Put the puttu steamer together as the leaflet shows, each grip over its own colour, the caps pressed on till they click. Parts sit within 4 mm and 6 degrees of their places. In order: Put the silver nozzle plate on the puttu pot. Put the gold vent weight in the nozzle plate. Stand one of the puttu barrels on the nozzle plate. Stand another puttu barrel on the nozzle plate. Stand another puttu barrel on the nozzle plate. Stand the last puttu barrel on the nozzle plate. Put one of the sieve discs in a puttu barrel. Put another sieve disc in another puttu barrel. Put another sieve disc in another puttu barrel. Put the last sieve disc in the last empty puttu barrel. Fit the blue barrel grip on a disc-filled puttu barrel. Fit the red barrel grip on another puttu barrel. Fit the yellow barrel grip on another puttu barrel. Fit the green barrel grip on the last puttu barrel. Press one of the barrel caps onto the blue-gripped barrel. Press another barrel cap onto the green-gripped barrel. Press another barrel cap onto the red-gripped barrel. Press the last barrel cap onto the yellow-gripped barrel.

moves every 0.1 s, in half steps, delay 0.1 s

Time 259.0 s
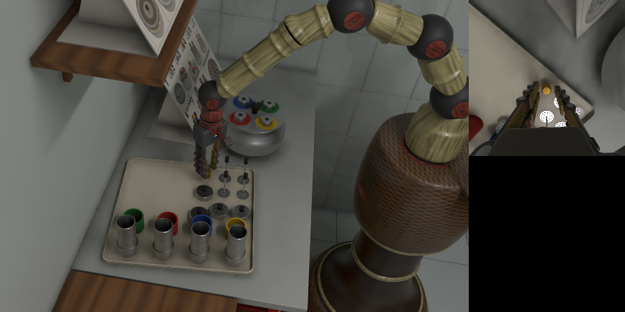C544 R502785523500600501576500565034e582644526

R500506500
R503500499
hold
R502496501499500502470
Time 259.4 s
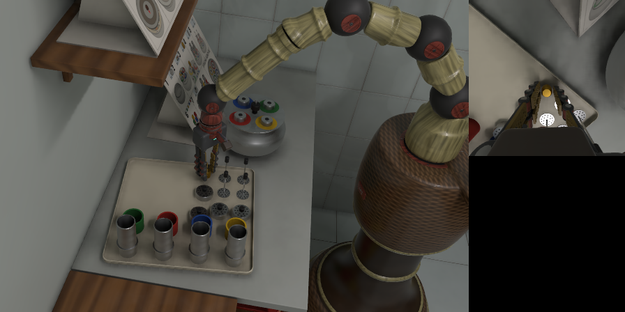C544 R502787523500600501576500565030e581646526

hold
hold
hold
hold
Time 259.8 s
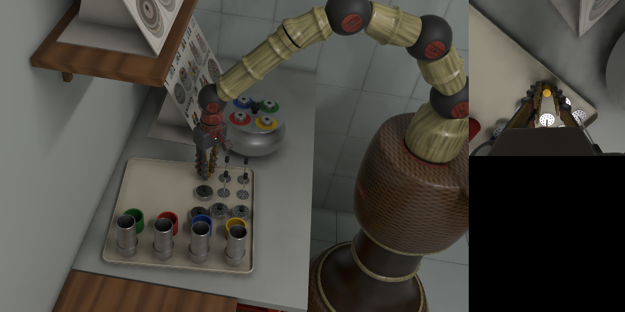C544 R502787523499600500576500565023e581646526

hold
hold
hold
R502484501
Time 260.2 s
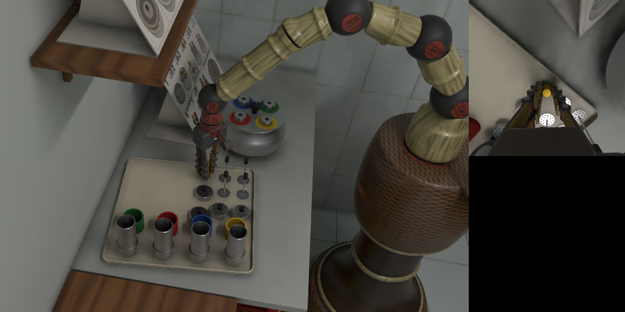C544 R502787523499600500576500565022e581646526

R503468502
R509450508
R518438517
R529430530500498500500
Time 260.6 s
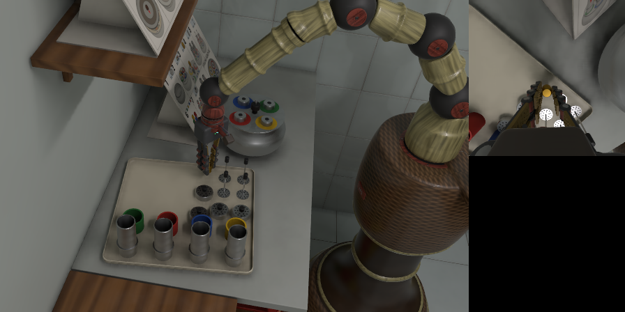C544 R503782523499600500576501565022e583642526

R538422542498496499500
R547422550499494497500
R549422556501494498500
R551426559501494498500
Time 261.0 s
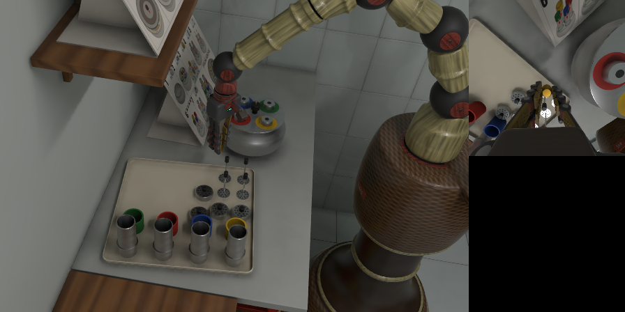C544 R511765533499600500574501567022e593630531

R554428563501494498500
R555434566501494498500
R555438568501494498500
R555444573501494498500
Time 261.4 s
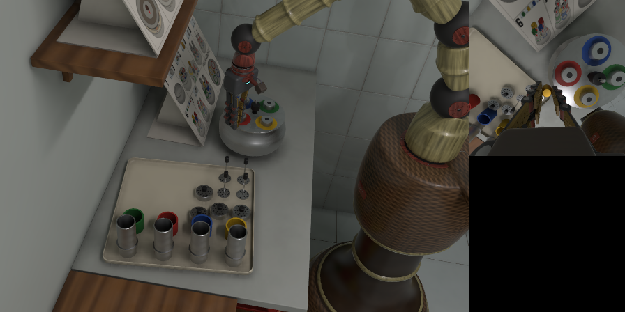C544 R521752544498600500571501570022e606619536

R554452575501494498500
R549462572501494498500
R544472564
R535482552501498498500
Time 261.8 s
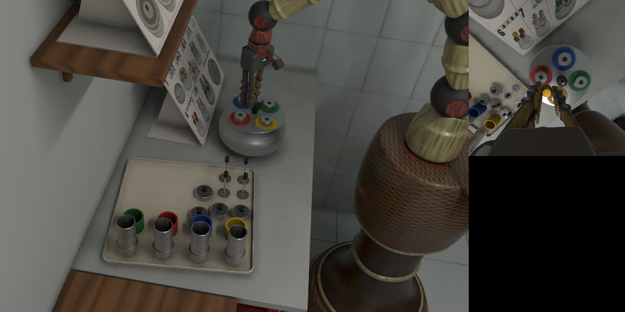C544 R533741562499600500568501573022e617612541

R527492541
R517504523
R508510509
R504508500
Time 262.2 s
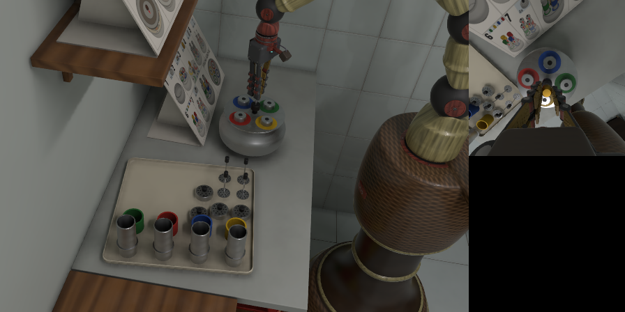C544 R537741569499600500568501574022e620611544

hold
hold
R503496499
hold
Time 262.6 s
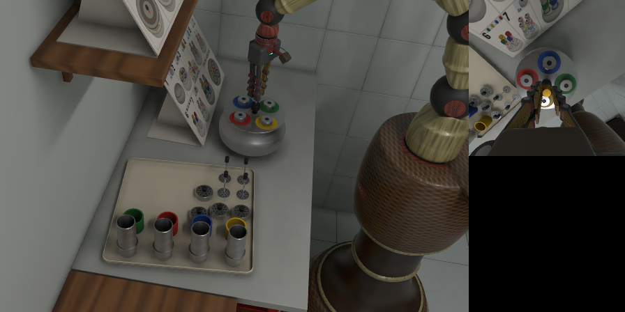C544 R537742569500600500568500574022e620611545

hold
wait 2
R504496498
R505496496
hold
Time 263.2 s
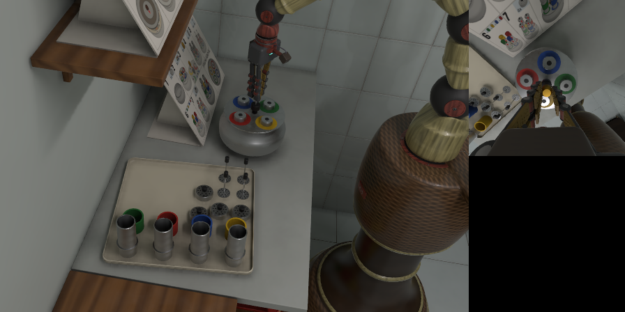C544 R537742569500600500568500574022e620611545

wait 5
R500500500
R497504501
R500508500
R501508498
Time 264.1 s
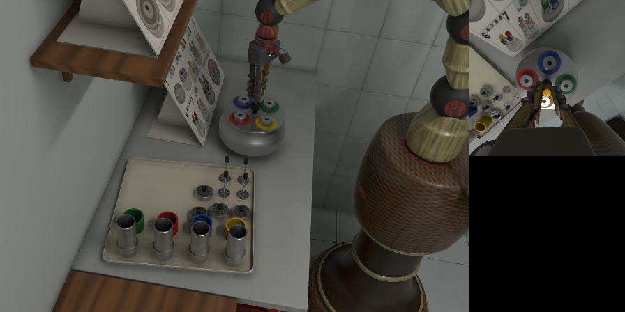C544 R537743569500600500568500574022e619611545

R503512499
R503514499
R503514499501500503500
R503510499
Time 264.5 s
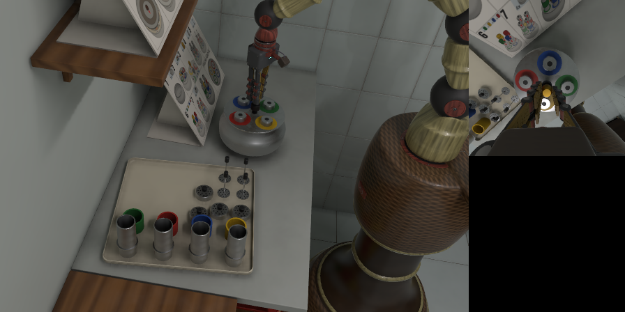C544 R537746569500600500568500574022e618613545

R503504499
hold
hold
R501498498500500500511
hold
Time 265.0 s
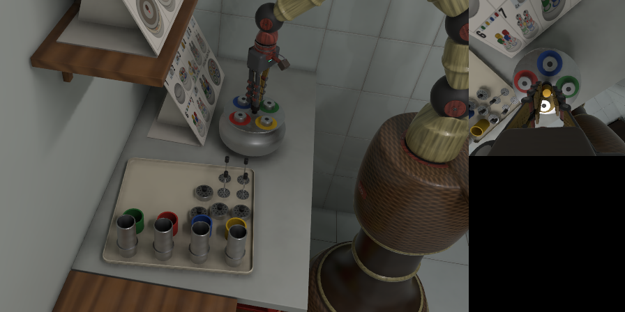C544 R537748569499600500568501574022e617613545

hold
R503498499500500500500
hold
hold
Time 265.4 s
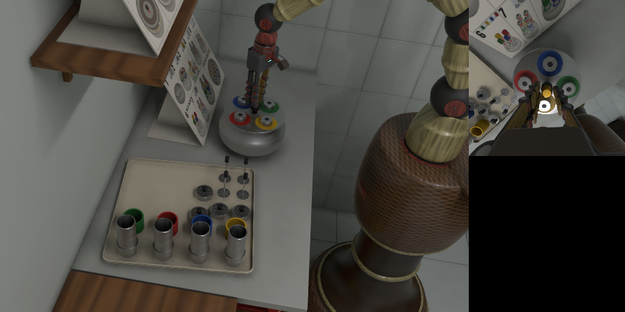C544 R537748569499600500568501574033e617613545

hold
hold
R501482498502500501500
R502466497
R499454490502500501500
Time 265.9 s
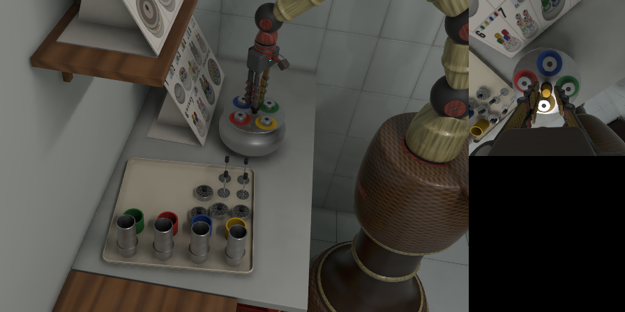C544 R537748569499600500568500574033e618613545

R495456481
R482464462
R471474442500498500500
R460488422500494500500
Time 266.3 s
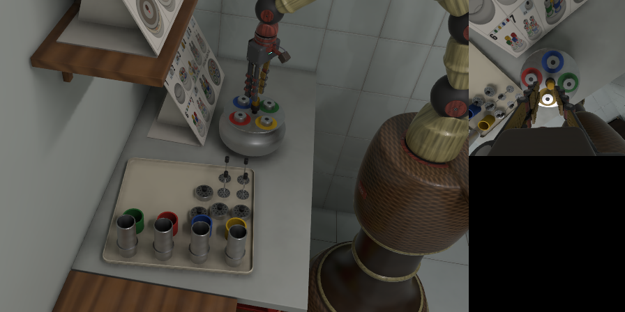C544 R535739565498600501568500574033e621610542

R455498410500492500500
R453504404500492500500
R451504401500490500529
R451506401497488501500
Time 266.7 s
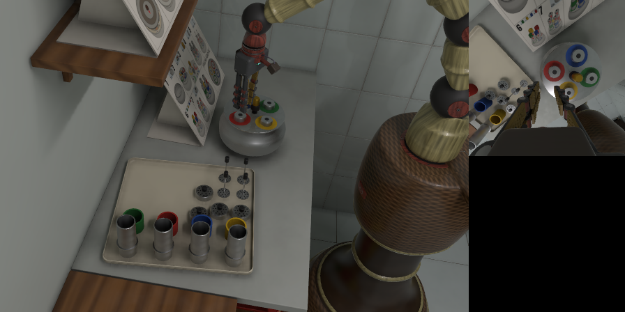C544 R525738547499600502564499577033e615612536

R451508401497488501500
R451508401499490502500
R451508401499490502500
R453510402497488501500
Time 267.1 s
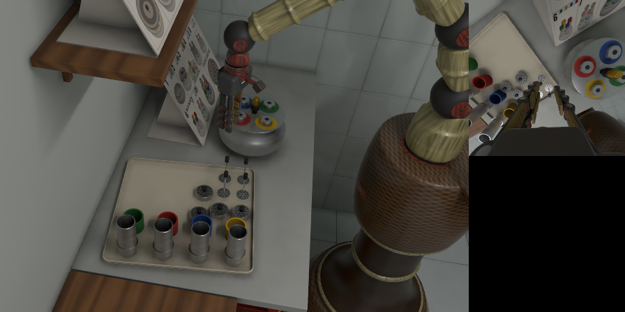C544 R514741526499600502557499582034e606617527

R453510402497488501500
R453510402499490502500
R453510402499490502500
R453510402497488501500
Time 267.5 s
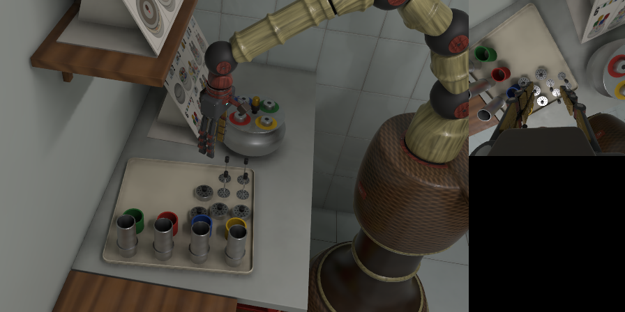C544 R504743504499600502551499586062e597625518

R453512402497488501500
R453512404499488502500
R453512404499490502500
R454510403499490502500
